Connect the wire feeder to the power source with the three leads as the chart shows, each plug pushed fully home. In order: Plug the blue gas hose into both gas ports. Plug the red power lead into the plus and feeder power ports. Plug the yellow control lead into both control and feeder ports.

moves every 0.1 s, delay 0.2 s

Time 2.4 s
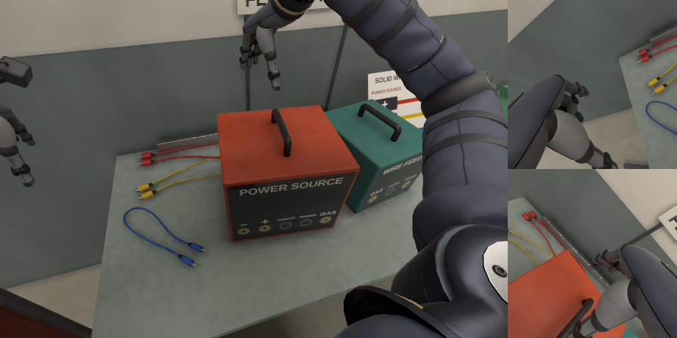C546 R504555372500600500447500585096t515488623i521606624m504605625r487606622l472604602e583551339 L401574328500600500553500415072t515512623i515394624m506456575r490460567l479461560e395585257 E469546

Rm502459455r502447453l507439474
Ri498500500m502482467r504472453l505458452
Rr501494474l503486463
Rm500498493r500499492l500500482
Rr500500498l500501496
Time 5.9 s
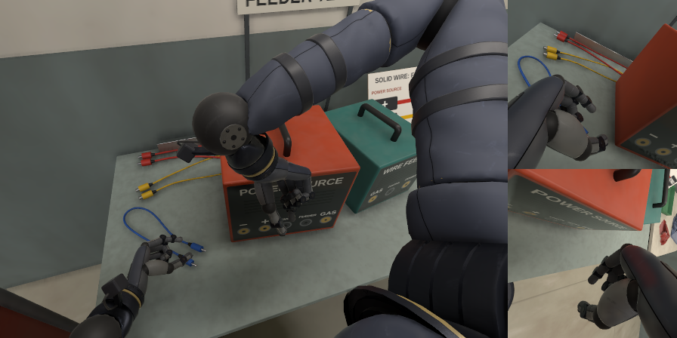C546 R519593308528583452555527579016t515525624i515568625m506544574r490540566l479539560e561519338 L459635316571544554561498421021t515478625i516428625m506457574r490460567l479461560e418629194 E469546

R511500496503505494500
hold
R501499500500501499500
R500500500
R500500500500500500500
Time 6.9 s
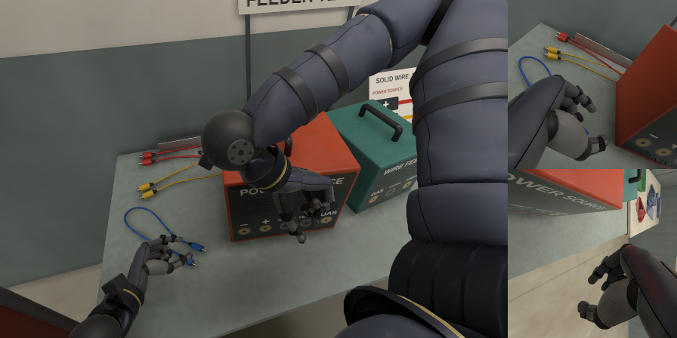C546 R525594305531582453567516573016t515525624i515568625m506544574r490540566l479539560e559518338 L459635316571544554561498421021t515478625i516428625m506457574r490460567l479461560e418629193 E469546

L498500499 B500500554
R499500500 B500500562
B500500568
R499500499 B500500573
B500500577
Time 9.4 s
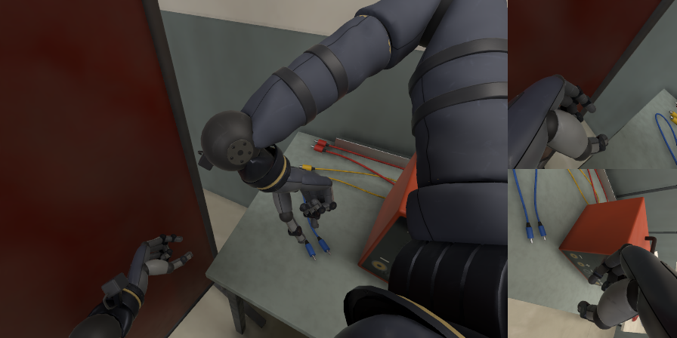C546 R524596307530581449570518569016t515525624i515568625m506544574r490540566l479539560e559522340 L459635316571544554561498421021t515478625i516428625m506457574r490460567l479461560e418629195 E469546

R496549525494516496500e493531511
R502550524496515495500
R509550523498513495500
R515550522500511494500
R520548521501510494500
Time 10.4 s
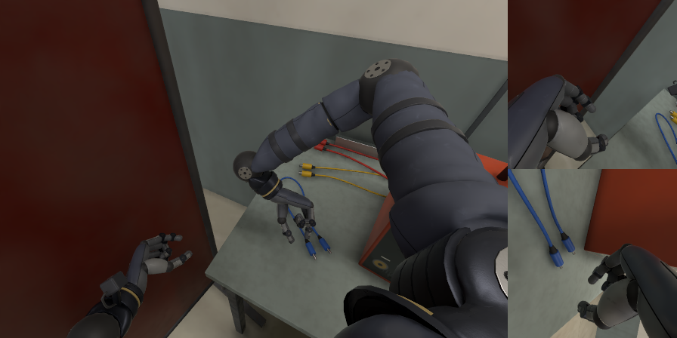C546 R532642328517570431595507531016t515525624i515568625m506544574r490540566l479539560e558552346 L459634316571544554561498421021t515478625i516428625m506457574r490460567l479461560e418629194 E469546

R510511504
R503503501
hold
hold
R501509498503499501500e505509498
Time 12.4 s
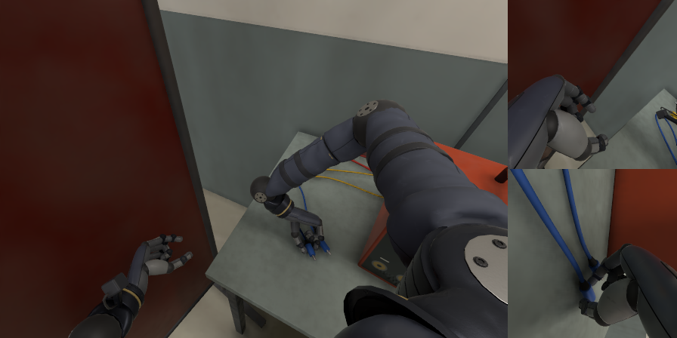C546 R541663331519574436596500528009t515530624i515564625m506544574r490540566l479539560e561568345 L459635316571544554561498421021t515478625i516428625m506457574r490460567l479461560e418629194 E469546

Rt500503500i501495500
Rt500504499i501495498r500500499l500500499
Rt501511497i502489496m500500497r500500497l500500497
Rt502518494i503482493l501500497
R500490500t502519493m500500497r500500497
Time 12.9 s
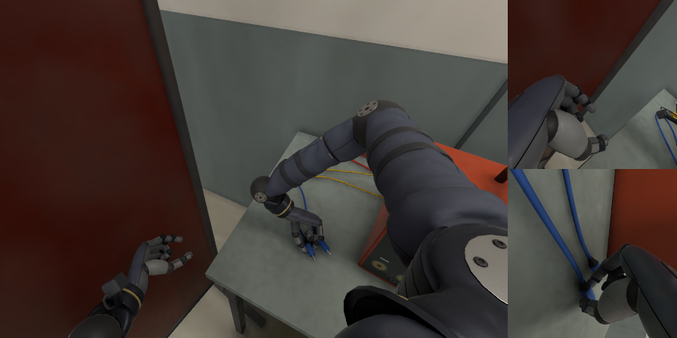C546 R541663331519574436596500528005t515532624i516560625m506544574r490540565l479539559e561568345 L459635316571544554561498421021t515478625i516428625m506457574r490460567l479461560e418629194 E469546

R500473500t502520493i503482493m500500497r500500497l501501497
R500462500m500500497r500500497
R501459499t502518494m500500497r500500497l500500498
R501470499m500500497r500500497l500500498
R500486500
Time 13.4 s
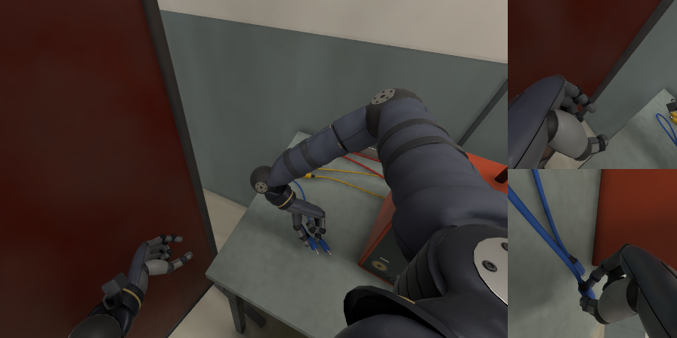C546 R541651331519575436596500528004t515533624i518560625m506544569r490540561l479540555e565562345 L459635316571544554561498421021t515478625i516428625m506457574r490460567l479461560e418629194 E469546

Rm500500497r500501497l500501498
hold
Rt503519494m500500497l500501498
Rm500501498r499501499l500501499
hold
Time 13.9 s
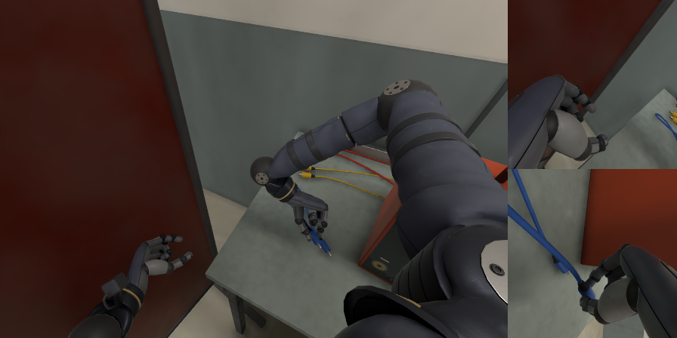C546 R541645331519574436596500528004t515533624i518560625m506544564r490541557l478541552e568558344 L459635316571544554561498421021t515478625i516428625m506457574r490460567l479461560e418629194 E469546

hold
Rt503519493r500502499
hold
R500499500
R501490499499503503500
R501479499499507506500
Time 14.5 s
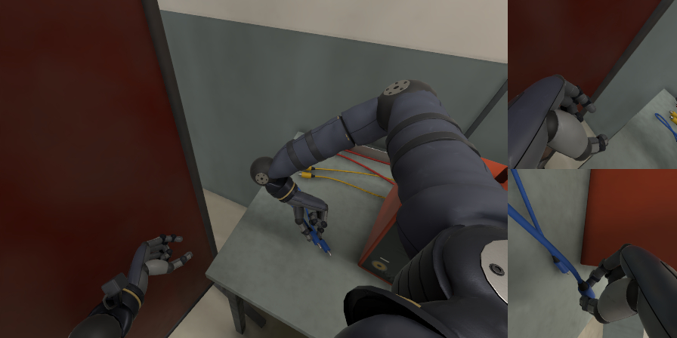C546 R541645331519574436596500528004t516533624i518560625m506545563r490543556l478542551e568558344 L459635316571544554561498421021t515478625i516428625m506457574r490460567l479461560e418629194 E469546

R502469500498511509500
R502463500497513511500t504518493
R497460500496514512500
R492460500496514512500e525487486
R487462501495514512500
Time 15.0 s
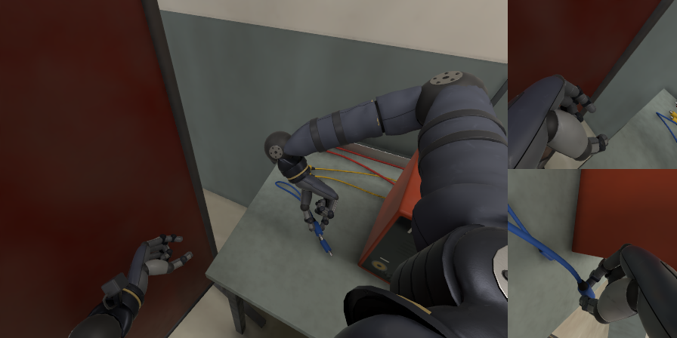C546 R540629331493573432598517508004t517533624i518560625m506545563r490543556l478542551e585551338 L459635316571544554561498421021t515478625i516428625m506457574r490460567l479461560e418629194 E469546

R484463501495514511500
R483464501495514511500
R482464500494513512500
R481464500494513512500
R480464501494514512500
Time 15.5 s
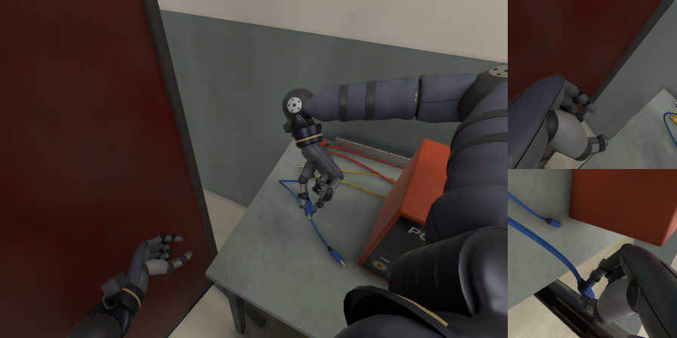C546 R531608331461561432591537481004t517533624i518560625m506545563r490543556l478542551e594547332 L459635316571544554561498421021t515478625i516428625m506457574r490460567l479461560e418629194 E469546

R479465501493514512500
R479464500493513512500e506496495
R479464499492513511500e506496495
R480463499492513512500e507497494
R481462500492512512500
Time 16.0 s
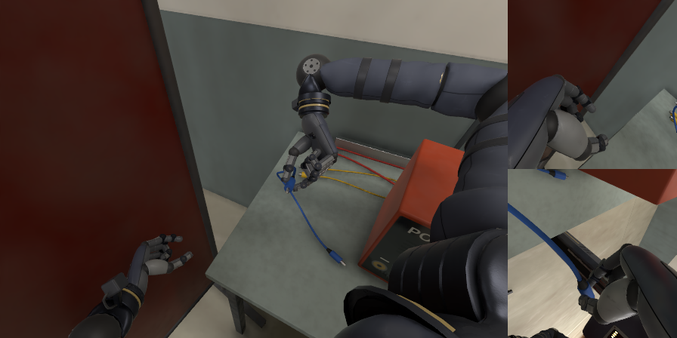C546 R520590331435544438575550458004t518533624i518560625m506545563r490543556l478542551e598547329 L459635316571544554561498421021t515478625i516428625m506457574r490460567l479461560e418629194 E469546

R482460500491512512500
R484460499490512512500
R485459499490511512500
R487457499490510512500
R488455499490510512500
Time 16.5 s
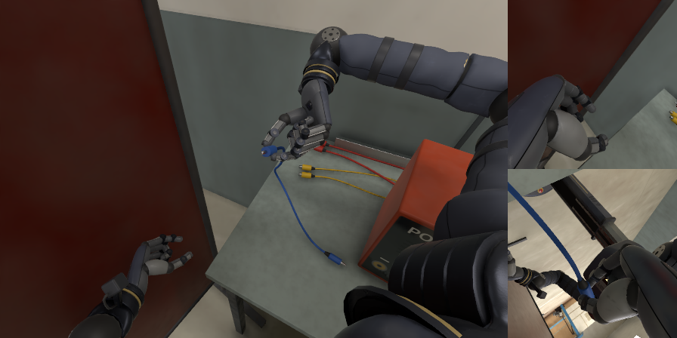C546 R509568331416519450551555434004t518533624i518560625m506545563r490543556l478542551e601546327 L459635316571544554561498421021t515478625i516428625m506457574r490460567l479461560e418629194 E469546

R489455499489510512500
R491454499488509512500
R492453499488508513500e506498494
R493452499488508513500e505498495
R493451498487507512500e504499496
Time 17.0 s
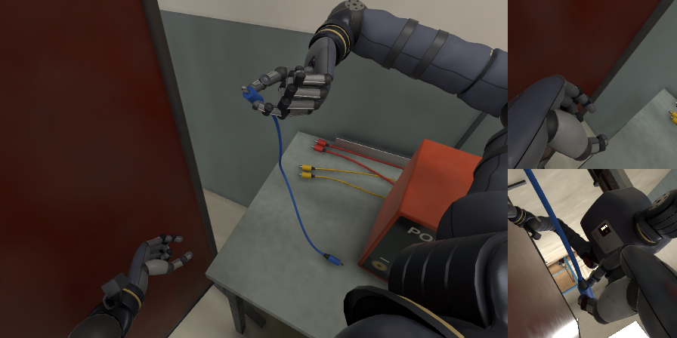C546 R503540331407488466524547415004t518533624i518560625m506545563r490543556l478542551e604546324 L459635316571544554561498421021t515478625i516428625m506457574r490460567l479461560e418629194 E469546

R493450498486506512500e502499498
R494449499486505513500e500495499
R495449499486504513500e499495500
R496448498486503512500
R498448498486502512500
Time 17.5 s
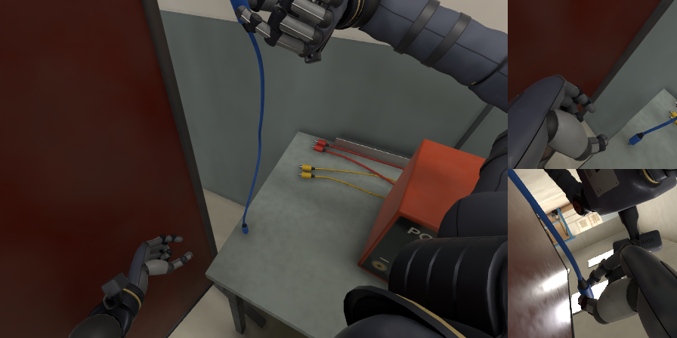C546 R499511331410461483506527404004t518533624i518560625m506545563r490543556l478542551e605544323 L459635316571544554561498421021t515478625i516428625m506457574r490460567l479461560e418629194 E469546

R499448499487500512500
R499449499487499511500
R499457499489499509500
R499469499492499507500
R499483499496500504500
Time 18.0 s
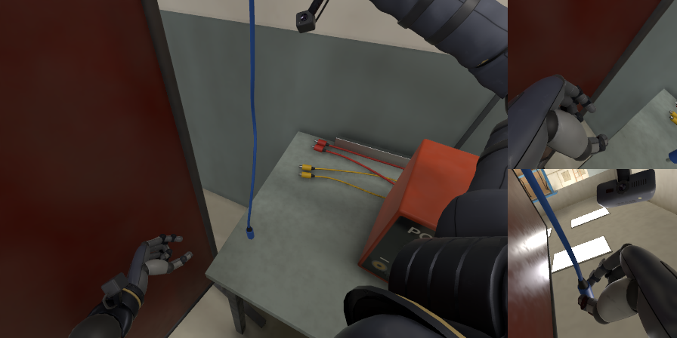C546 R499484331419442495503504400004t518533624i518560625m506545563r490543556l478542551e602541325 L459635316571544554561498421021t515478625i516428625m506457574r490460567l479461560e418629194 E469546

R500494500498500502500
hold
hold
hold
hold
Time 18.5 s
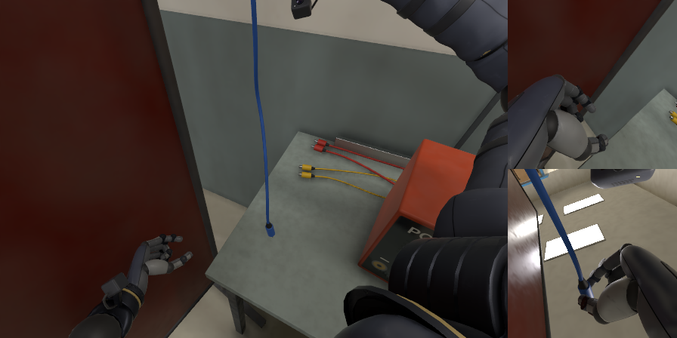C546 R499479331421439498503500400004t518533624i518560625m506545563r490543556l478542551e601540326 L459635316571544554561498421021t515478625i516428625m506457574r490460567l479461560e418629194 E469546

hold
hold
hold
B499500495
B498500487
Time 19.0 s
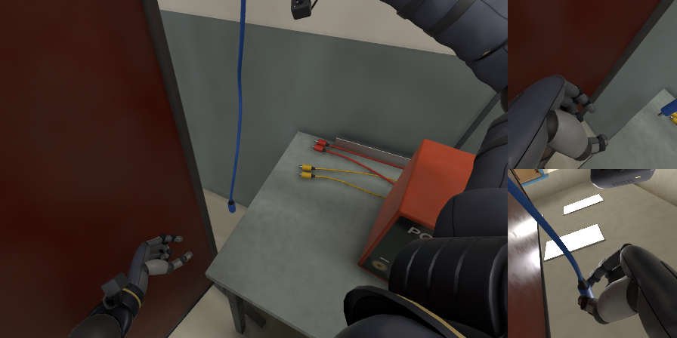C546 R499480331421439498503500400004t518533624i518560625m506545563r490543556l478542551e601540326 L459635316571544554561498421021t515478625i516428625m506457574r490460567l479461560e418629194 E469546

B497500478
B496500470
R502500499 B494500461
L501500500 B493500453
B492500446
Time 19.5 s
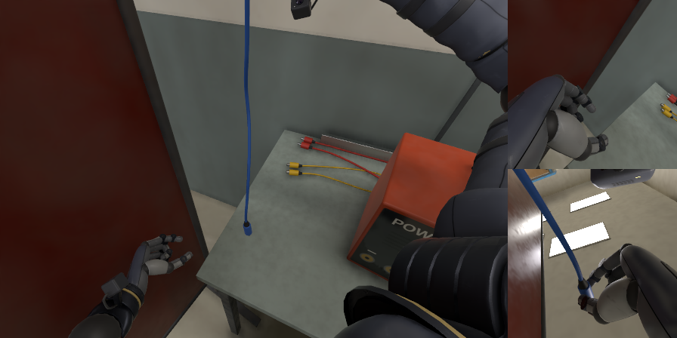C546 R499480331421439498503500400004t518533624i518560625m506545563r490543556l478542551e601540326 L459635316571544554561498421021t515478625i516428625m506457574r490460567l479461560e418629194 E469546

R501499499 B491500440
L501499500 B491501434
B490501429
B489501425
R501500499 B488501422
